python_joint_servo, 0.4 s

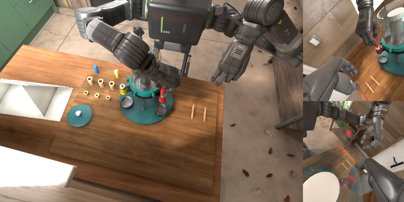R joints 121 17 -84 66 132 -86 -49, 511 11 252, 0 -2 -100, -27 96 -2, 16, tips 15 31 124, 24 61 125, 6 62 125, -10 42 56, -22 41 51. L joints 112 50 -54 115 88 -102 46, 448 190 280, 0 0 -100, -96 30 0, 20, tips 15 -29 124, 24 -64 125, 6 -64 126, -10 -41 66, -21 -39 60. Torso joints 170. Base. Camera 828 25 755, -44 -8 -89, -21 98 1
right.servo_j([2.107, 0.288, -1.467, 1.152, 2.296, -1.493, -0.857])
right.gripper.move(0.016)
right.move_thumb(0.015, 0.031, 0.124)
right.move_index(0.024, 0.061, 0.125)
right.move_middle(0.006, 0.062, 0.125)
right.move_ring(-0.010, 0.042, 0.056)
right.move_little(-0.022, 0.041, 0.051)
left.servo_j([1.953, 0.881, -0.951, 2.005, 1.533, -1.780, 0.800])
left.gripper.move(0.020)
left.move_thumb(0.015, -0.029, 0.124)
left.move_index(0.024, -0.064, 0.125)
left.move_middle(0.006, -0.064, 0.126)
left.move_ring(-0.010, -0.041, 0.066)
left.move_little(-0.021, -0.039, 0.060)
torso.move(0.170)
base.move(0.000, 0.000, 0.000)

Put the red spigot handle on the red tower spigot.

right.servo_j([2.088, 0.299, -1.468, 1.177, 2.284, -1.474, -0.855])
right.gripper.move(0.001)
right.move_thumb(0.016, 0.043, 0.121)
right.move_index(0.023, 0.054, 0.124)
right.move_middle(0.006, 0.056, 0.123)
right.move_little(-0.021, 0.040, 0.052)
left.move_thumb(0.015, -0.029, 0.125)
left.move_index(0.024, -0.065, 0.125)
left.move_middle(0.006, -0.065, 0.126)
left.move_ring(-0.010, -0.041, 0.065)
